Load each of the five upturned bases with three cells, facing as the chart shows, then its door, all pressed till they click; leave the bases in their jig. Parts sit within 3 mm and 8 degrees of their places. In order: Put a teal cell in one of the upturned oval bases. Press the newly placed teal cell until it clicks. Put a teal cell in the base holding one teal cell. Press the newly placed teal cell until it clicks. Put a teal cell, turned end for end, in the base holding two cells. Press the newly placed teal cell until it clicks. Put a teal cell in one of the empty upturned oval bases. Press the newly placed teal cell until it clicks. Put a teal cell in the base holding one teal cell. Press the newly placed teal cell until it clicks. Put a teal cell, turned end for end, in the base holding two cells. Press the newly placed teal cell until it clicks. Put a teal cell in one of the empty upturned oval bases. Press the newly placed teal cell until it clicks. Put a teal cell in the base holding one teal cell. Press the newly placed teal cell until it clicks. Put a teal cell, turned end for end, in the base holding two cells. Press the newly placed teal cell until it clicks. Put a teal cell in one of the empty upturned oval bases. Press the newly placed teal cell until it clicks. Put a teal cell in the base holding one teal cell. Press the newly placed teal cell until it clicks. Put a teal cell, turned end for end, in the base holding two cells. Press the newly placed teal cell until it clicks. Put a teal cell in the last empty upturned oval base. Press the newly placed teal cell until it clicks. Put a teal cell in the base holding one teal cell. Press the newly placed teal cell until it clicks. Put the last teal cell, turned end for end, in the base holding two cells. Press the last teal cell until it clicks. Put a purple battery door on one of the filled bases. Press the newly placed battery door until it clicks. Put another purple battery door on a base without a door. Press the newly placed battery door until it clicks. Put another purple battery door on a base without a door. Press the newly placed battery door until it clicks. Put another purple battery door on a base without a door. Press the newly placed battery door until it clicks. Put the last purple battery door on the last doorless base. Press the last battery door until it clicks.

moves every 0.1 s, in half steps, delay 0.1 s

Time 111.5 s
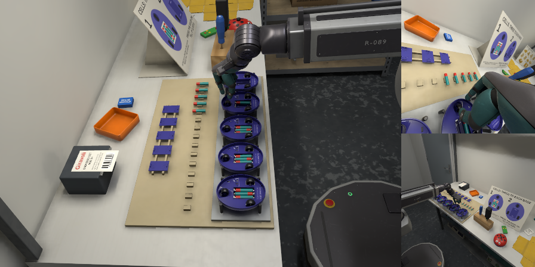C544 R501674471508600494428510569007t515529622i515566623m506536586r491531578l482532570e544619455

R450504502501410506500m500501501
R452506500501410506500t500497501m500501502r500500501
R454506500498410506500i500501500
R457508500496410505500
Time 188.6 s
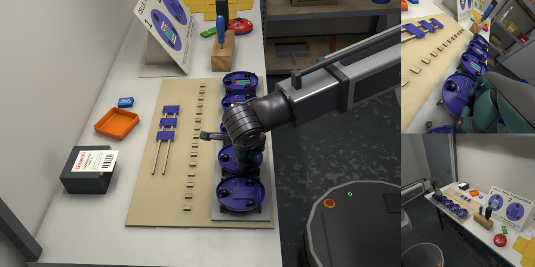C544 R512685406496599485524515596011t517527604i518568605m506536587r491531578l482532570e534627396

R499516502t500501500i500500501m500500501r500500499l500500501
R497510500i500499501m500500501l501500501
R496498499i499503502m500501502r500500501l500501502
R496484499t500498500i499505503
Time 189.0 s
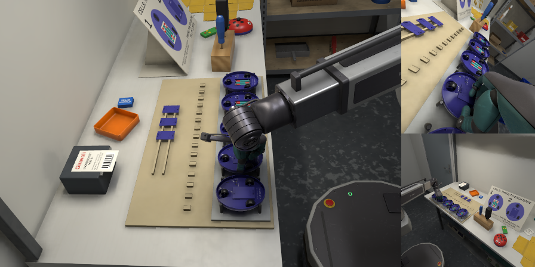C544 R512685407496599485524515596008t517528604i518566604m506536586r491531578l482532570e534628396

R497478500i499506503
R500478503i500502501
R500488503
hold
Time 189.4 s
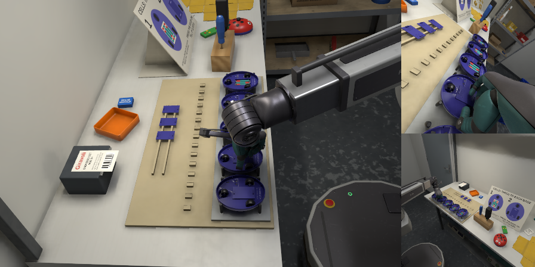C544 R512681406496599485524516596012t517526604i518570606m506536587r491531578l481532570e534624396

hold
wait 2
R483492512503498500500t499497501i499503500
R465484526503496500500t499494502i499506500
R442486541504494498500
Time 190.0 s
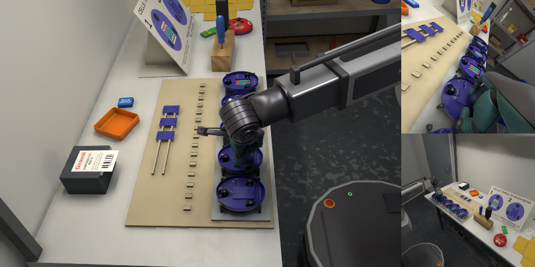C544 R507679410497599486522514597018t517522605i517574606m506536587r491531578l481532570e531623397

R425492553506494499500
R415498560507494501500
R412502564508494499500
R410506564508492499500
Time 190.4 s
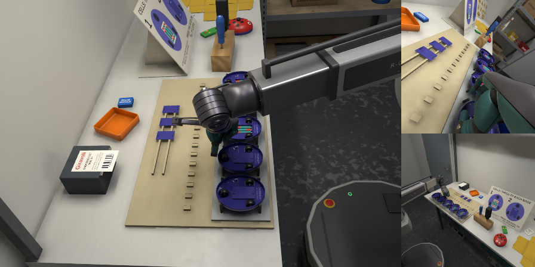C544 R491679421499600491518509598021t517520606i517576606m506536587r491531578l481532570e515624405

R410508564507492501500
R412510564507494501500
R412514564507494501500
R419518558506492502500
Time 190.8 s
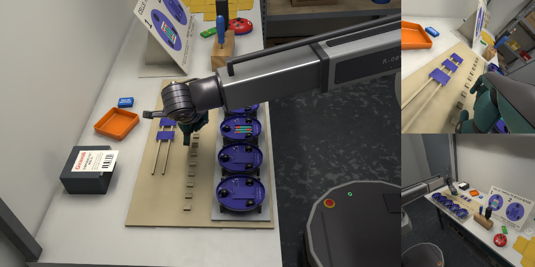C544 R472681435500600496513504599021t517520606i517576606m506536587r491531578l481532570e496627414

R429520551506492502500
R448522538506494502500
R466522524504496501500
R484514510
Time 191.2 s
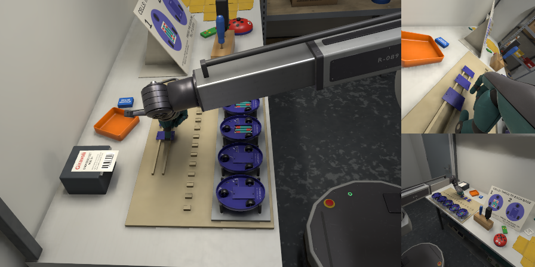C544 R460686444500600499508501600021t517520606i517576606m506536587r491531578l481532570e486632420

hold
hold
hold
hold
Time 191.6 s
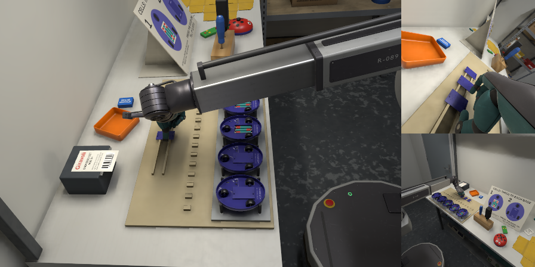C544 R459686444500600500508500600021t517520606i517576606m506536587r491531578l481532570e485632420

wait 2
R486508505
R475516506500498500500
R478518506
R486518505
